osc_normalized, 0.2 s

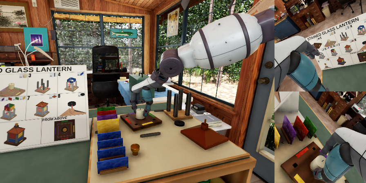R 800 -332 61, 4 2 -100, 97 24 4, 18, tips 21 32 153, 23 84 154, 9 56 79. L 740 171 348, 0 0 -100, -100 0 0, 119, tips 22 14 152, 30 -130 154, 6 -130 154. Base. Camera 319 20 311, 79 -55 -26, -57 -82 0

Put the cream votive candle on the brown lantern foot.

[0.000, 0.000, 0.000, 0.000, 0.000, 0.000, 0.64, -0.010, -0.074, 0.014, -0.009, 0.071, 0.014, 0.000, 0.000, 0.000, 0.000, 0.000, 0.000, 0.000, 0.000, 0.000, -1.00, 0.000, 0.000, 0.000, 0.000, 0.000, 0.000, 0.000, 0.000, 0.000, 0.000, 0.000, 0.000]
